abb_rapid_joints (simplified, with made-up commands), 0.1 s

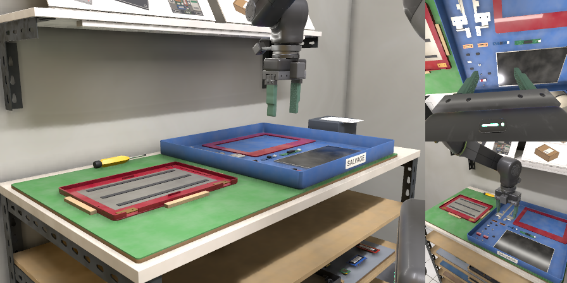R joints 42 45 73 1 61 -22, 440 -426 946, 2 0 -100, -35 -94 0, 80. Torso joints 462. Base. Camera 179 532 1064, 42 -89 -20, -91 -42 0
MoveAbsJ [41.9,44.7,73.1,0.8,61.1,-22.1], v10, fine, tool0;
g_MoveTo 79.8;
Set_torso [461.7];
Set_base [0.0,0.0,0.0];

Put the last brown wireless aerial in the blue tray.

MoveAbsJ [42.9,43.7,72.5,0.3,63.6,-22.8], v150, fine, tool0;
Set_base [0.0,-0.1,0.0];
